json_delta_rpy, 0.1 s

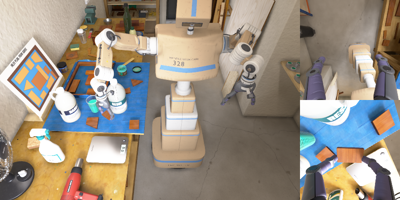R 406 -503 120, 1 0 -100, 62 78 1, 60, tips 0 -39 146, 0 37 146. L 470 198 284, 0 0 -100, 0 -100 0, 126, tips 0 75 146, 0 -74 147. Base. Camera 1186 -213 1056, -69 -3 -72, -1 100 -3

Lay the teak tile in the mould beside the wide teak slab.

{"right": {"position": {"x": -6.6, "y": -10.0, "z": 9.6}, "grip": 0.36}, "left": {"position": {"x": -0.2, "y": -0.3, "z": 0.3}}}
